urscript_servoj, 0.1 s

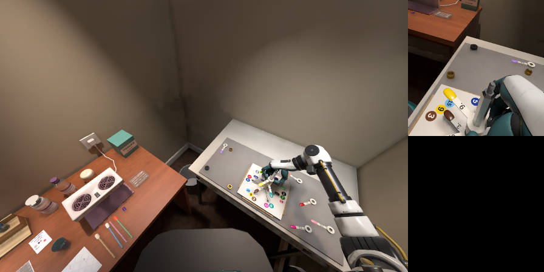R joints 10 44 90 87 -90 -38, 379 -334 887, -34 28 -90, 63 78 0, 15, tips 18 26 107, 17 67 108, 7 44 68, -10 41 60, -22 40 54. Torso joints 411. Base. Camera 75 -7 1516, 70 -1 -71, -2 -100 0
servoj([0.1675, 0.7602, 1.5753, 1.5193, -1.5781, -0.6660])
rq_move(215)
set_thumb([0.018, 0.026, 0.107])
set_index([0.017, 0.067, 0.108])
set_middle([0.007, 0.044, 0.068])
set_ring([-0.010, 0.041, 0.060])
set_little([-0.022, 0.040, 0.054])
set_torso([0.411])
set_base([0.000, 0.000, 0.0000])

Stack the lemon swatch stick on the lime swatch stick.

servoj([0.1668, 0.7601, 1.5769, 1.5181, -1.5770, -0.6653])
rq_move(194)
set_thumb([0.017, 0.020, 0.107])
set_index([0.016, 0.073, 0.108])
set_middle([0.007, 0.044, 0.071])
set_ring([-0.010, 0.041, 0.062])
set_little([-0.022, 0.040, 0.056])
set_base([0.000, 0.000, 0.0001])
